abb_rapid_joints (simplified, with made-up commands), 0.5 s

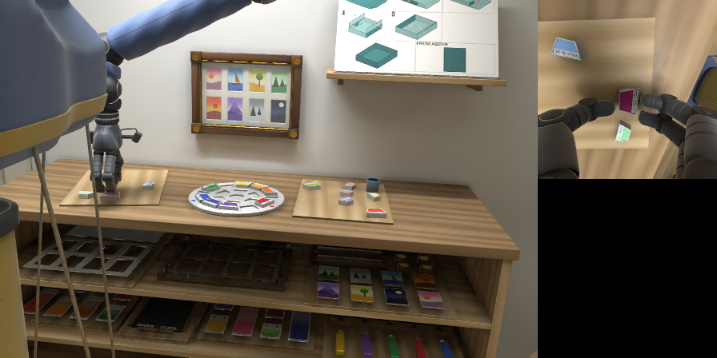R joints 86 18 -118 115 -65 -16 -4, 551 3 834, 1 1 -100, -99 -15 -1, 35, tips 0 -30 159, 15 28 160, -15 28 160. Torso joints 826. Base. Camera -689 -570 1263, 95 12 -29, 13 -99 3
MoveAbsJ [86.1,18.1,-117.9,115.3,-64.6,-16.3,-3.9], v10, fine, tool0;
g_MoveTo 35.0;
Set_thumb [0.0,-29.5,158.7];
Set_index [15.2,27.8,159.8];
Set_middle [-15.2,28.1,160.1];
Set_torso [825.6];
Set_base [0.0,0.0,0.0];

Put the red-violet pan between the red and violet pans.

MoveAbsJ [85.0,18.0,-118.3,114.5,-64.0,-17.2,-4.6], v30, fine, tool0;
g_MoveTo 29.1;
Set_thumb [0.0,-24.5,158.7];
Set_index [15.2,23.8,159.8];
Set_middle [-15.2,24.1,160.1];
